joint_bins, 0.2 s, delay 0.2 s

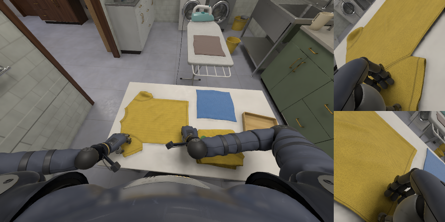R joints 45 39 -100 132 0 -93 98, 335 -97 16, 3 0 -100, 100 -1 3, 30, tips 15 24 124, 21 70 125, 4 69 125, -13 69 122, -28 71 110. L joints 42 78 -104 139 -12 -46 78, 286 225 17, 3 0 -100, -90 43 -3, 36, tips 15 -21 124, 21 -72 125, 4 -72 125, -13 -72 122, -28 -74 109. Torso joints 734. Base. Head 0 57. Camera 119 0 631, 54 0 -84, 0 -100 0

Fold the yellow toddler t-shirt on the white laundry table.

128 128 128 127 128 128 128 0 129 142 123 127 120 125 128 124 127 128 128 128 128 128 128 129 128 129 128 129 128 127 0 129 114 123 127 135 126 128 132 127 128 128 128 128 128 128 128 128 128 128 128 128
